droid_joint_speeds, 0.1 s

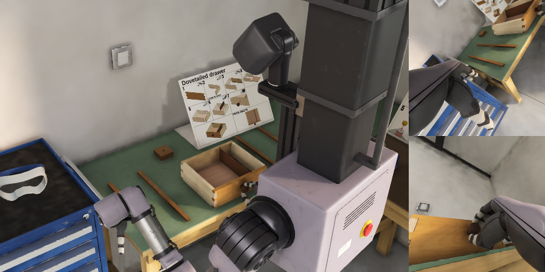R joints 2 10 46 -150 -75 -159, 498 -333 46, 99 -14 1, -8 -49 87, 23, tips 15 28 124, 22 67 126, 5 65 125, -12 43 55, -28 39 51. L joints 21 -1 111 20 -100 -26, 531 206 159, 0 0 -100, -82 57 0, 96, tips 15 12 123, 26 -106 124, 5 -106 126, -16 -107 122, -39 -99 105. Torso joints 455. Base. Camera -457 848 1281, 59 -59 -55, -71 -71 1

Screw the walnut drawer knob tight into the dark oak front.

[-0.06, -0.11, 0.15, 0.32, 0.17, 0.27, 0.92, 0.009, 0.055, -0.025, -0.005, -0.030, -0.010, 0.000, -0.030, -0.011, 0.000, 0.000, 0.000, 0.000, 0.000, 0.000, 0.00, 0.00, 0.00, 0.00, 0.00, 0.00, 0.00, 0.000, 0.000, 0.000, 0.000, 0.000, 0.000, 0.000, 0.000, 0.000, 0.000, 0.000, 0.000, 0.000, 0.000, 0.000, 0.000, 0.000, 0.000, 0.00]
